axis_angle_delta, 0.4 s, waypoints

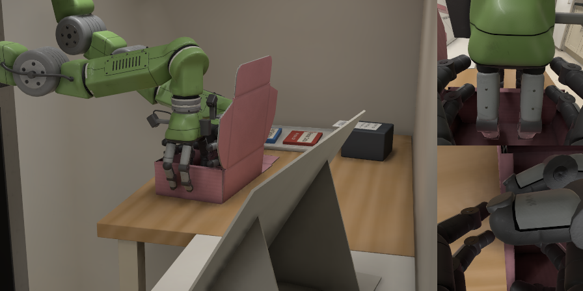R 547 -111 40, 1 0 -100, 6 100 0, 37, tips 19 -27 146, 18 26 146, -18 27 146, -18 -27 146. L 547 -101 99, -5 -99 -11, -100 5 0, 85, tips 19 50 146, 18 -50 147, -18 -51 147, -18 52 147. Base. Camera 1074 -1336 464, -34 91 -25, 94 35 0

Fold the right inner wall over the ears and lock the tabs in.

right position: 0.2 0.0 -0.2; rotation: 0.26 0.97 0.01 0.1; gripper: 3.7; index: 0.0 0.0 0.0; middle: 0.0 0.0 0.0; ring: 0.0 0.0 0.0
left position: -0.1 0.3 0.5; rotation: 0.98 -0.18 0.00 0.9; gripper: 8.5; thumb: 0.0 0.0 0.0; index: 0.0 0.0 0.0; middle: 0.0 -0.6 -0.1; ring: 0.0 -0.7 0.1
